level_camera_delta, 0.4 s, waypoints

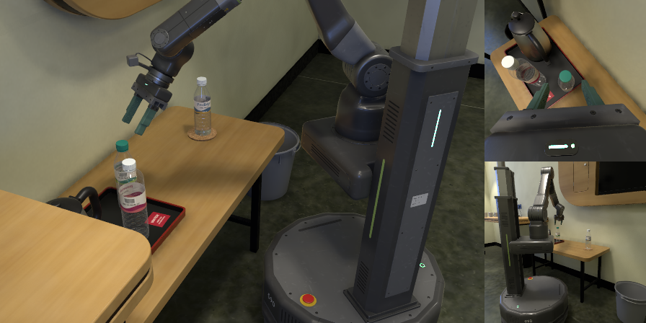R -267 655 1217, -49 81 -33, -57 -1 82, 64. Camera 1408, 1 53 85, 100 -2 0

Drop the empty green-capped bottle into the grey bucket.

R471549481
